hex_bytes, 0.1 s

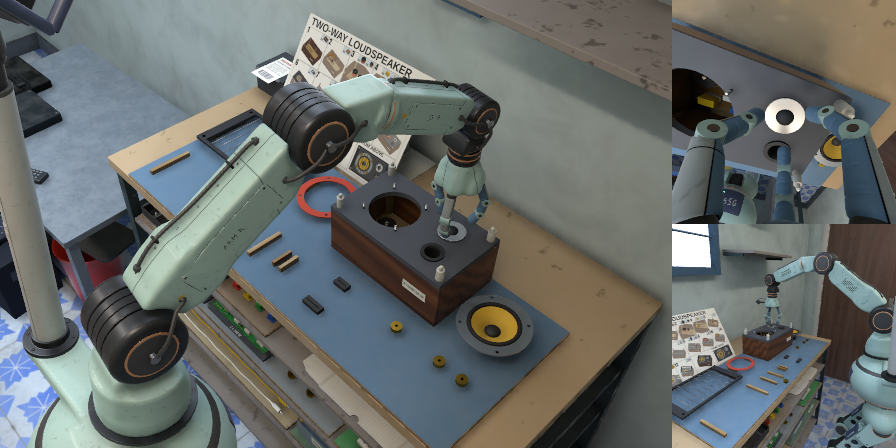R 231 943 994, 0 100 0, 54 0 -84, 57, tips 0 -34 149, 32 18 150, -33 19 150. Base. Camera 1115, 0 70 72, 100 0 0

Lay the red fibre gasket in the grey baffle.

7C37187C38008008005FE8007747FC86183B7FB7A68387FA800800800
